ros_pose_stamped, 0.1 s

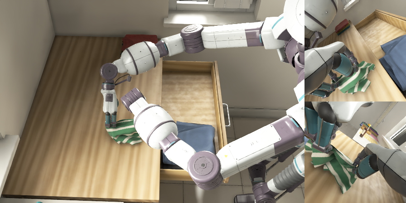R 856 -101 195, 1 14 -99, 3 99 14, 0, tips 22 52 151, 29 72 154, 5 71 153. L 721 -96 233, 0 9 -100, 2 100 9, 0, tips 23 -53 151, 30 -71 155, 6 -68 153. Base. Camera 682 1061 1618, -1 -67 -74, -100 1 1
right_pose: {position: {x: 0.8560, y: -0.1009, z: 0.1952}, orientation: {x: 0.014, y: 0.998, z: 0.068, w: 0.006}}
right_gripper: {position: 0.0000}
right_thumb: {thumb_x: 0.0223, thumb_y: 0.0520, thumb_z: 0.1509}
right_index: {index_x: 0.0286, index_y: 0.0725, index_z: 0.1540}
right_middle: {middle_x: 0.0053, middle_y: 0.0706, middle_z: 0.1533}
left_pose: {position: {x: 0.7205, y: -0.0959, z: 0.2335}, orientation: {x: -0.010, y: -0.999, z: -0.043, w: 0.000}}
left_gripper: {position: 0.0000}
left_thumb: {thumb_x: 0.0232, thumb_y: -0.0532, thumb_z: 0.1507}
left_index: {index_x: 0.0303, index_y: -0.0713, index_z: 0.1545}
left_middle: {middle_x: 0.0061, middle_y: -0.0679, middle_z: 0.1529}
base: {forward: 0.0000, left: 0.0000, turn_left: 0.000}

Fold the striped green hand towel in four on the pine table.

right_pose: {position: {x: 0.8524, y: -0.1009, z: 0.1852}, orientation: {x: 0.014, y: 0.998, z: 0.059, w: 0.006}}
right_thumb: {thumb_x: 0.0255, thumb_y: 0.0762, thumb_z: 0.1398}
right_index: {index_x: 0.0288, index_y: 0.0522, index_z: 0.1458}
right_middle: {middle_x: 0.0063, middle_y: 0.0630, middle_z: 0.1496}
left_pose: {position: {x: 0.7141, y: -0.0954, z: 0.2194}, orientation: {x: -0.010, y: -1.000, z: -0.027, w: 0.002}}
left_thumb: {thumb_x: 0.0254, thumb_y: -0.0771, thumb_z: 0.1396}
left_index: {index_x: 0.0293, index_y: -0.0506, index_z: 0.1456}
left_middle: {middle_x: 0.0063, middle_y: -0.0615, middle_z: 0.1496}
base: {forward: 0.0000, left: -0.0001, turn_left: 0.000}
